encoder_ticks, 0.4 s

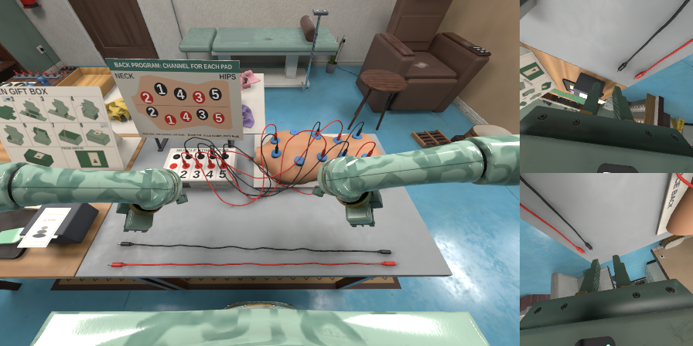R joints 87 41 -112 122 120 -139 61, 348 -286 127, -2 -61 -79, 98 -17 11, 24. L joints 79 51 -108 122 113 -146 58, 344 349 110, -1 67 -74, -98 -15 -13, 23. Torso joints 365. Base. Head 0 53. Camera 131 0 594, 61 0 -79, 0 -100 0
3038,2516,777,3437,3415,472,2741,24,2946,2623,818,3436,3336,391,2704,23,365,0,0,2048,2048,2647

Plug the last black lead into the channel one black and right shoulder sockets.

2955,2462,661,3393,3387,414,2773,24,2937,2515,660,3369,3347,356,2744,23,365,0,0,2048,2049,2647
